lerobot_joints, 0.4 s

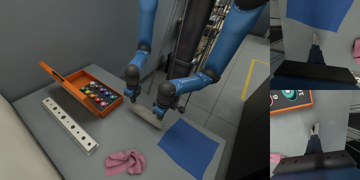R joints -25 -5 108 2 -108 -64, 352 -78 110, -9 0 -100, -100 0 9, 2. L joints -19 -7 111 2 -109 -70, 352 113 112, -9 0 -100, 100 0 -9, 2. Torso joints 845. Base. Camera 772 252 701, -58 -44 -69, -63 77 4
{"right_j1.pos": -25.4, "right_j2.pos": -5.0, "right_j3.pos": 108.5, "right_j4.pos": 2.0, "right_j5.pos": -108.1, "right_j6.pos": -64.0, "right_grip.pos": 2, "left_j1.pos": -19.5, "left_j2.pos": -7.0, "left_j3.pos": 110.7, "left_j4.pos": 1.7, "left_j5.pos": -108.8, "left_j6.pos": -69.8, "left_grip.pos": 2, "t1.pos": 845.0, "forward.pos": 0.0, "left.pos": 0.0, "turn_left.pos": 0.0}

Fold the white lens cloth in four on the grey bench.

{"right_j1.pos": -22.5, "right_j2.pos": 0.5, "right_j3.pos": 98.3, "right_j4.pos": 3.2, "right_j5.pos": -106.7, "right_j6.pos": -66.6, "right_grip.pos": 1, "left_j1.pos": -17.2, "left_j2.pos": -0.8, "left_j3.pos": 100.0, "left_j4.pos": 2.8, "left_j5.pos": -108.1, "left_j6.pos": -72.0, "left_grip.pos": 4, "t1.pos": 845.0, "forward.pos": 0.0, "left.pos": -0.2, "turn_left.pos": 0.0}
